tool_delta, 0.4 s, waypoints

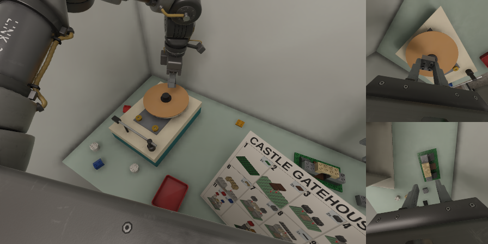R 496 411 194, 0 100 0, 39 0 92, 43. L -42 432 489, -14 99 0, 2 0 -100, 30. Base. Camera 626, 0 82 57, 100 0 0

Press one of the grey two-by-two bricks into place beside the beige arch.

R500500500 L648587480505500538470 B500500500
